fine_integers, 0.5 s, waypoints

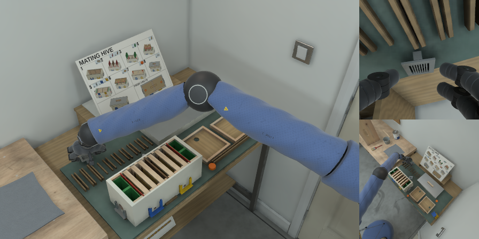R 668 -1132 62, 2 -52 -85, 98 -16 12, 54, tips 0 -39 176, 15 38 178, -15 37 178. Base. Camera 818 -18 1189, -36 -65 -66, -87 49 -1
66751,-113204,6180,20613,16887,-4548,5442,0,-3919,17627,1517,3801,17811,-1517,3744,17775,0,0,0

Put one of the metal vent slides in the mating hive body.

66700,-113125,4423,20622,16870,-4537,5459,0,-3848,17586,1517,3842,17827,-1517,3817,17790,1,-1,-3
